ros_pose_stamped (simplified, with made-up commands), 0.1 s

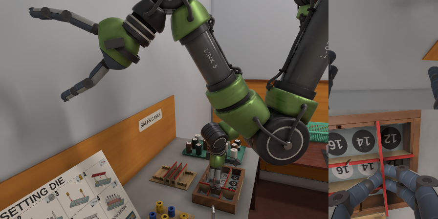R 371 0 63, 0 13 -99, 2 99 13, 0, tips 0 -7 145, 12 7 146, -12 7 146. L 559 469 601, 88 46 -13, -11 -6 -99, 126, tips 0 75 145, 12 -74 147, -12 -74 147. Base. Camera 201 748 604, 44 -86 -28, -90 -44 -6
right_pose: {position: {x: 0.3710, y: 0.0000, z: 0.0634}, orientation: {x: 0.009, y: 0.998, z: 0.065, w: 0.001}}
right_gripper: {position: 0.0000}
right_thumb: {thumb_x: 0.0000, thumb_y: -0.0074, thumb_z: 0.1446}
right_index: {index_x: 0.0115, index_y: 0.0072, index_z: 0.1458}
right_middle: {middle_x: -0.0115, middle_y: 0.0071, middle_z: 0.1458}
left_pose: {position: {x: 0.5589, y: 0.4691, z: 0.6005}, orientation: {x: -0.643, y: 0.389, z: -0.342, w: 0.565}}
left_gripper: {position: 0.1261}
left_thumb: {thumb_x: 0.0000, thumb_y: 0.0752, thumb_z: 0.1454}
left_index: {index_x: 0.0115, index_y: -0.0741, index_z: 0.1465}
left_middle: {middle_x: -0.0115, middle_y: -0.0741, middle_z: 0.1465}
base: {forward: 0.0000, left: 0.0000, turn_left: 0.000}

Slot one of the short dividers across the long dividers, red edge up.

right_pose: {position: {x: 0.3716, y: 0.0005, z: 0.0623}, orientation: {x: 0.009, y: 0.998, z: 0.065, w: 0.001}}
right_thumb: {thumb_x: 0.0000, thumb_y: 0.0062, thumb_z: 0.1380}
right_index: {index_x: 0.0115, index_y: -0.0040, index_z: 0.1410}
right_middle: {middle_x: -0.0115, middle_y: -0.0040, middle_z: 0.1410}
left_pose: {position: {x: 0.5590, y: 0.4691, z: 0.6004}, orientation: {x: -0.643, y: 0.389, z: -0.341, w: 0.565}}
base: {forward: 0.0002, left: 0.0002, turn_left: 0.000}
